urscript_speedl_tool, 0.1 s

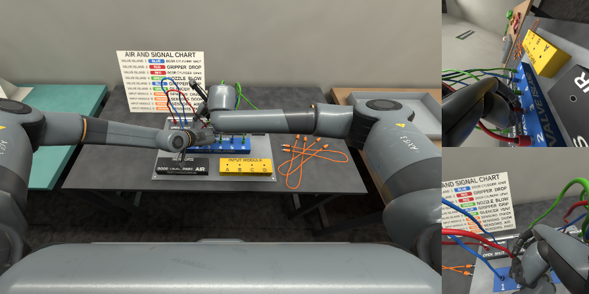R -94 510 471, -65 76 -2, 37 34 86, 0, tips 18 36 108, 24 52 110, 6 45 63, -14 43 56. L -57 627 440, 0 83 55, -97 13 -19, 6, tips 17 -38 123, 25 -61 125, 6 -61 123, -16 -81 121. Base. Head 0 57. Camera 715, 0 84 54, 100 0 0

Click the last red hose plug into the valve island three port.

speedl(in_tool([0.000, 0.000, 0.000, 0.00, 0.00, 0.00]), a=5) # right
rq_move(255) # right
set_thumb([0.000, 0.000, 0.000]) # right
set_index([0.000, 0.000, 0.000]) # right
set_middle([0.000, 0.000, 0.000]) # right
set_ring([0.000, 0.000, 0.000]) # right
speedl(in_tool([0.015, 0.011, 0.004, 0.03, -0.35, -0.02]), a=5) # left
rq_move(255) # left
set_thumb([0.000, 0.000, 0.000]) # left
set_index([0.000, 0.000, 0.000]) # left
set_middle([0.000, 0.000, 0.000]) # left
set_ring([0.000, 0.000, 0.000]) # left
set_base([0.000, 0.000, 0.00])
set_head([0.00, 0.00])
